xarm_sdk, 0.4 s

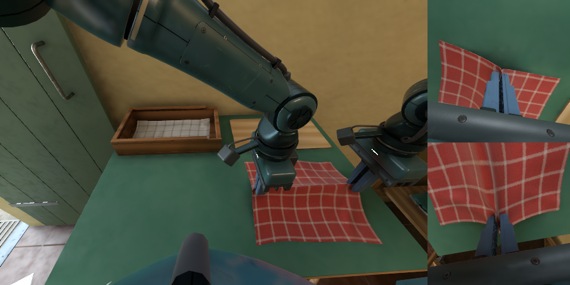R 310 -352 44, 0 -1 -100, 100 -2 0, 7. L 320 -131 45, 0 -1 -100, 100 -2 0, 3. Base. Head -5 42. Camera 112 -8 380, 74 -7 -67, -9 -100 0
right.set_servo_cartesian([309.5, -351.6, 43.9, -179.9, 0.6, 88.6])
right.set_gripper_position(55)
left.set_servo_cartesian([320.0, -131.3, 44.9, 179.9, 0.5, 89.0])
left.set_gripper_position(20)
base.move(0.0, 0.0, 0.0)
head.move(-5.2, 42.4)

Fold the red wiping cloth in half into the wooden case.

right.set_servo_cartesian([325.3, -326.8, 132.8, -180.9, 0.6, 88.6])
right.set_gripper_position(53)
left.set_servo_cartesian([336.2, -107.1, 133.5, 178.9, 0.7, 88.9])
left.set_gripper_position(41)
base.move(-0.3, 0.1, 0.0)
